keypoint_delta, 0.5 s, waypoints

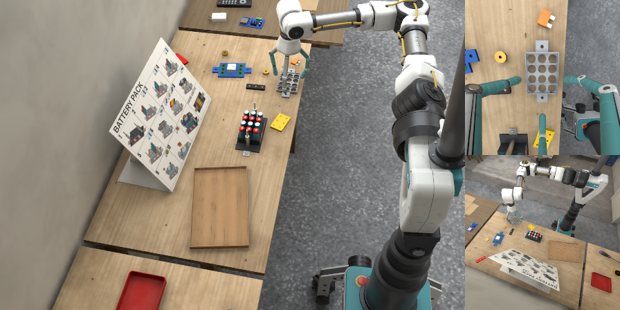R 121 1325 1361, 0 100 -1, 73 0 -68, 97, tips 0 -55 199, 47 27 200, -48 28 199. Base. Camera 2176, -5 79 61, 100 6 0

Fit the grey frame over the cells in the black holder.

R499541502497499503504499497t500501500i500500500m500500500 B500500500
